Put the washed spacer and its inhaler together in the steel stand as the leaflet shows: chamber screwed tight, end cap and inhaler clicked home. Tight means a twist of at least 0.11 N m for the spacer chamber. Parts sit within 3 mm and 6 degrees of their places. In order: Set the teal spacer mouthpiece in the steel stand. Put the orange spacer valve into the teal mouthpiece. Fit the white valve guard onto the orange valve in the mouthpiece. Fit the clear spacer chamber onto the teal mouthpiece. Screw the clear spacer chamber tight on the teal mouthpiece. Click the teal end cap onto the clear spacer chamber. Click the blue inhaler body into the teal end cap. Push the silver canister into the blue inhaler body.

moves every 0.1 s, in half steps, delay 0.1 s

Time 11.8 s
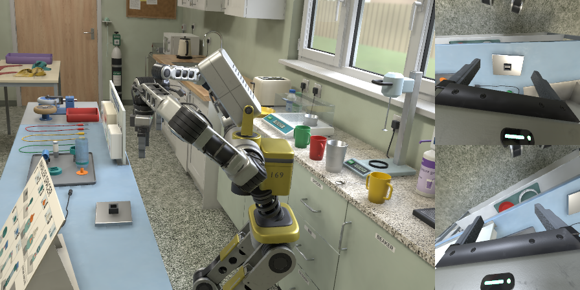C519 R451632693500600500505500400110e500590745 L448631608500600500505500400110e487588549

hold
R500496500 L500496500
R500488500e500486500 L500486500e500486500
R500474500e500472500 L500474500e500472500
R500462500e500462500 L500464500e500462500
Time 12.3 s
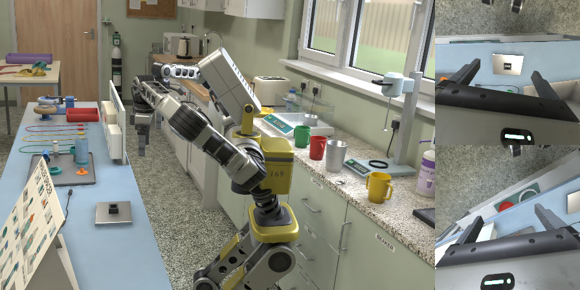C519 R451630693500600500505500400110e500589745 L448628608500600500505500400110e487587549

R500454500e500458498 L500454500e500458500
R500448500e500456498 L500448500e500456502
R500454500e500458500 L500454500e500458502
R500460500e500460500 L500460500e500460500
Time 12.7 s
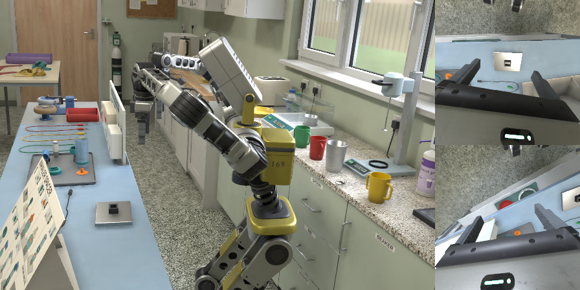C519 R451619693500600500505500400110e500580744 L448618608500600500505500400110e487578549

R500462500e500460500 L500462500e500460500
R500460500e500460500 L500460500e500460500
R500460500e500460500 L500460500e500460500
R500460500e500460500 L500460500e500460500
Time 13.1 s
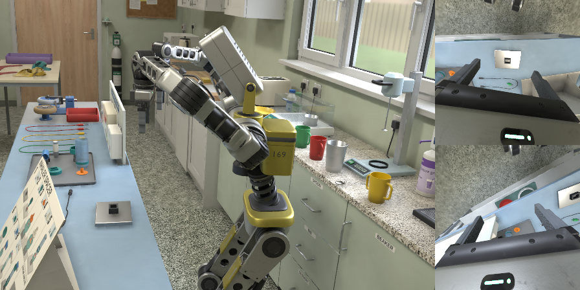C519 R451610693500600500505500400110e500571744 L448609608500600500505500400110e487569549

R500462500e500460500 L500462500e500460500
R500462500e500460500 L500460500e500460500
R500462500e500460500 L500462500e500460500
R500460500e500460500 L500460500e500460500
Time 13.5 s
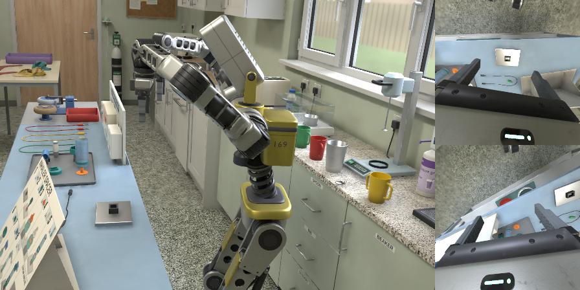C519 R451601693500600500505500400110e500562744 L448600608500600500505500400110e487560549

R500460500e500460500 L500462500e500460498
R500468500e499462502 L500468500e500462498
R500482500e499472502 L500480500e499472496
R500494500
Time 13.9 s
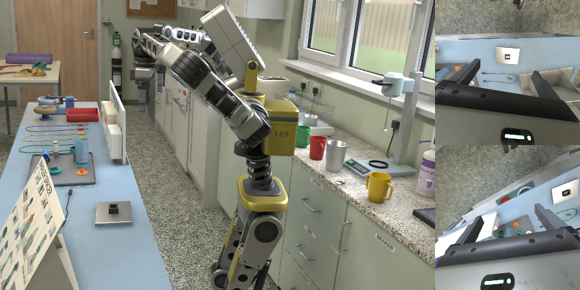C519 R451594693500600500505500400110e500553745 L448592608500600500505500400110e487551549

hold
hold
hold
hold
R500498500
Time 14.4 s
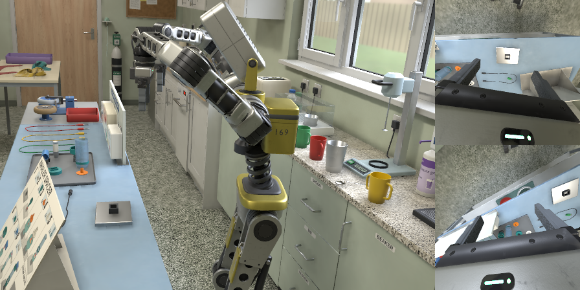C519 R451594693500600500505500400110e500552745 L448592608500600500505500400110e487550549

B500500496
B500500489
B500500481
B500500473
